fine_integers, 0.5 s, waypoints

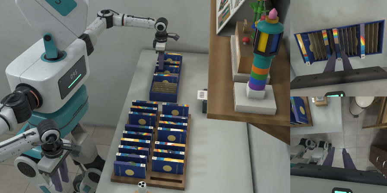R 269 -350 181, 0 0 -100, 0 -100 0, 32. L 312 619 98, 1 1 -100, 21 -98 -1, 23. Base. Camera 841 -971 1191, -29 73 -62, 93 36 -1
26948,-34971,18095,31412,-17,3,3209,31193,61914,9754,-31143,-3301,-122,2315,0,0,0

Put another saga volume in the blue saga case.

26951,-34971,18094,31412,-15,3,3209,31379,60089,12995,-31144,-3301,-128,3215,0,-5,0
